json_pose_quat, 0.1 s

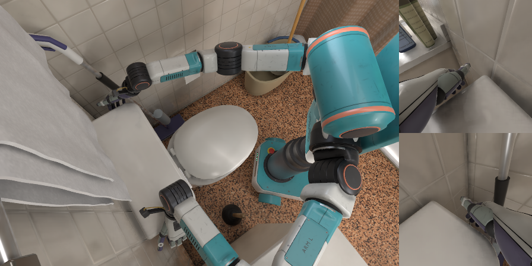R 813 56 335, 5 62 -78, 85 -43 -29, 0, tips 64 96 80, 24 89 110, 4 92 116, -14 88 111, -33 76 96. L 533 415 329, 43 -1 -90, 54 -80 26, 0, tips 65 -96 80, 23 -88 109, 4 -92 116, -13 -87 111, -32 -77 96. Camera 426 351 1177, 6 -32 -95, -98 -20 0
{"right": {"position": [0.813, 0.056, 0.335], "rotation": [0.274, -0.827, -0.456, -0.181], "gripper": 0.000, "thumb": [0.064, 0.096, 0.080], "index": [0.024, 0.089, 0.110], "middle": [0.004, 0.092, 0.116], "ring": [-0.014, 0.088, 0.111], "little": [-0.033, 0.076, 0.096]}, "left": {"position": [0.533, 0.415, 0.329], "rotation": [0.074, 0.925, 0.310, 0.205], "gripper": 0.000, "thumb": [0.065, -0.096, 0.080], "index": [0.023, -0.088, 0.109], "middle": [0.004, -0.092, 0.116], "ring": [-0.013, -0.087, 0.111], "little": [-0.032, -0.077, 0.096]}}

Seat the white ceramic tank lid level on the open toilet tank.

{"right": {"position": [0.799, 0.040, 0.364], "rotation": [0.278, -0.822, -0.457, -0.195], "ring": [-0.014, 0.087, 0.111], "little": [-0.033, 0.077, 0.096]}, "left": {"position": [0.516, 0.401, 0.357], "rotation": [0.067, 0.924, 0.307, 0.219], "thumb": [0.064, -0.095, 0.080], "middle": [0.005, -0.092, 0.116], "ring": [-0.013, -0.086, 0.111]}}
